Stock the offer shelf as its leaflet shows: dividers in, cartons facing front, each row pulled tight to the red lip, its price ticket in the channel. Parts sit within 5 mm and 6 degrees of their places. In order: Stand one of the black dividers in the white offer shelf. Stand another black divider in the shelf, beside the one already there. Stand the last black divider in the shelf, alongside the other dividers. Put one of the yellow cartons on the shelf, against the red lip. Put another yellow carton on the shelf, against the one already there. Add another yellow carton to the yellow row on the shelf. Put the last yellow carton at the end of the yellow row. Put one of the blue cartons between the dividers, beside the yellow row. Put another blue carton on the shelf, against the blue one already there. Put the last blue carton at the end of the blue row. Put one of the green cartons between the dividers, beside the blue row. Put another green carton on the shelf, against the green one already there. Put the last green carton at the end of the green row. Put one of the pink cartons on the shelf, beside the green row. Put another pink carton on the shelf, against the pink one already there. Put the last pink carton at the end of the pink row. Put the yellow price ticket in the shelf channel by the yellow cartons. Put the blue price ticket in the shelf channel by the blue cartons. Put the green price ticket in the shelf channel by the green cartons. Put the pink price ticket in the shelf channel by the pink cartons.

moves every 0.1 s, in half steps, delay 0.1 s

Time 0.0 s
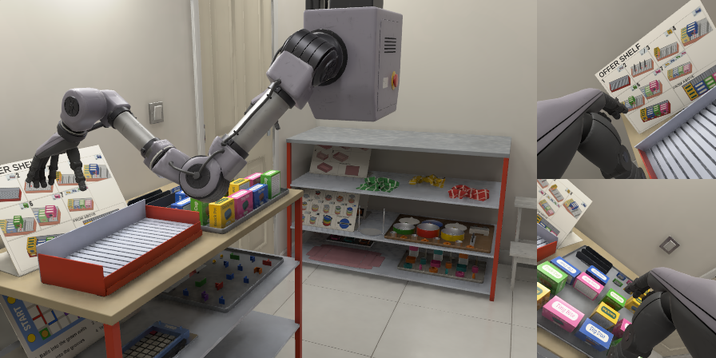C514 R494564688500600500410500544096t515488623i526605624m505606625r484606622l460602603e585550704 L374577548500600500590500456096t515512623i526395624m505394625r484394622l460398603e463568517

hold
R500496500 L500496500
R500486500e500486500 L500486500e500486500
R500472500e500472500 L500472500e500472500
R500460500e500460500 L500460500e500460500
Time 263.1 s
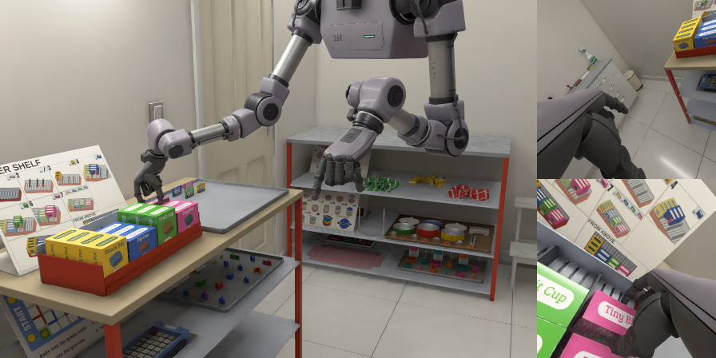C514 R410612620523597493418523553031t515514624i523577625m505545564r488543556l472540551e495544639 L535573506500600500583500556071t515512623i526396624m505457578r489460568l473463563e611555568

R500496500 L504510491502484500500t500495501i499509501
R500490500 L507520484502466502500t500492501i499511501
R500484500 L511532475503448504500t500490501i499511500
R502480502 L516544468505434505500t500489500i500505500
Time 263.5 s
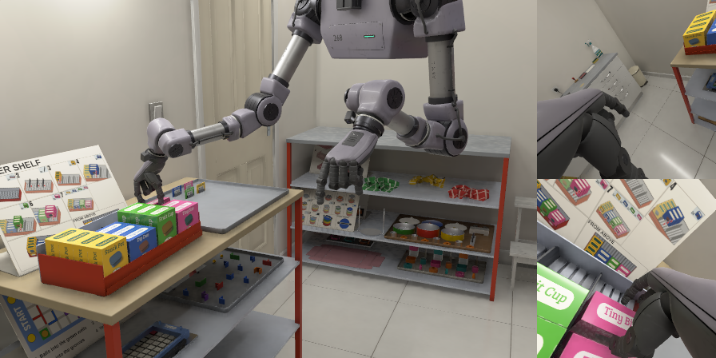C514 R410611620523597493418523553033t515513624i523577625m505545564r488543556l472540551e495544639 L536575504499600501575500566062t515508624i525405626m505457575r489460566l473463559e610556569

R511472502500496502500t500501500m500500501r500499502l500499501 L517548464503424505500t500494500i500505500
R524464505501490504500t500502500m500499505r500499505l500499504 L517548464503422505500t500495500i500503500
R554462513501480506500t500503500m500500506r500497506l500499504 L515548466501422506500t500496500i500504500
R579462518502470510500m500500506r500498506l500499505 L517548464499422506500t500487500i499511500m500500498r500500498l500500499
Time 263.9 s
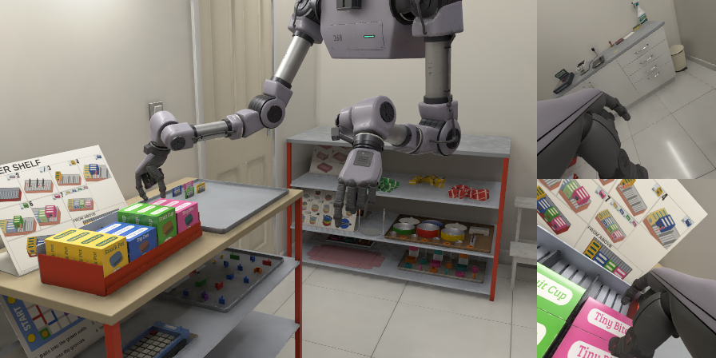C514 R412605621521598494416521550033t515513624i523577625m505544565r488542558l472539552e499547642 L539585497494600504533498594049t515498624i524412626m505457575r489460566l473463559e608556573

R593462524502464512500m500500505r500499505l500499504 L517548464499422506500t500498500i500501500m500500499r500500501l500500501
R593462524500464512500m500499504r500500504l500499504 L517548464499422506500i500498500r500500501l500500501
R597460525501462514500m500499503 L515548464497422505500m500500501l500500501
R595462525499464513500 L516546468497428505500t500502500
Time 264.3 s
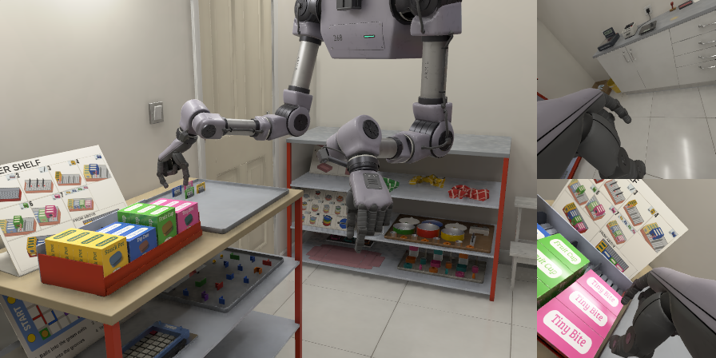C514 R432595626512599500404512525031t515515624i523577625m505544573r489540565l473538558e527556655 L543596488488599498470498595042t515493624i524415626m505457574r489460566l473463560e600556568

R595460525499464513500m500500501 L513538473497438505500i500499500
R586464523496466511500 L508524480498458502500
R571470518498472509500 L504512489498478500500
R550480514497480507500
